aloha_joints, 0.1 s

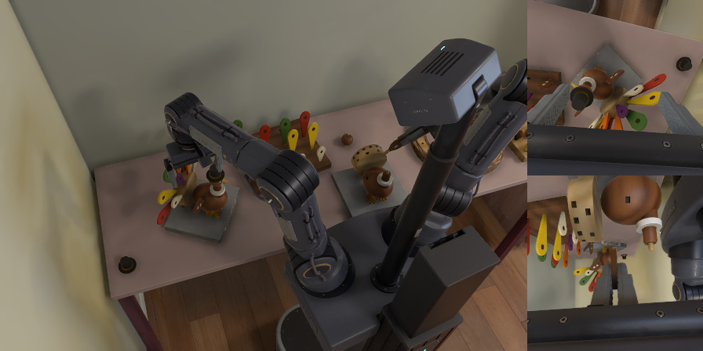R joints 36 3 -6 123 32 76 -141, 288 -242 232, 13 81 -57, -99 14 -3, 6. L joints 80 -7 59 95 -13 82 -20, 344 381 340, 0 0 -100, 0 100 0, 110. Torso joints 526. Base. Camera -413 538 1318, 55 -25 -79, -42 -91 0
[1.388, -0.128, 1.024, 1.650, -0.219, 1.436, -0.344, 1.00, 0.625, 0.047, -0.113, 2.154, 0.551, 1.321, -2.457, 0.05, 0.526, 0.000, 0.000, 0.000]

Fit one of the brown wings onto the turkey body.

[1.388, -0.128, 1.024, 1.651, -0.220, 1.436, -0.344, 1.00, 0.751, 0.150, -0.215, 2.075, 0.528, 1.488, -2.634, 0.00, 0.526, 0.000, 0.000, 0.000]
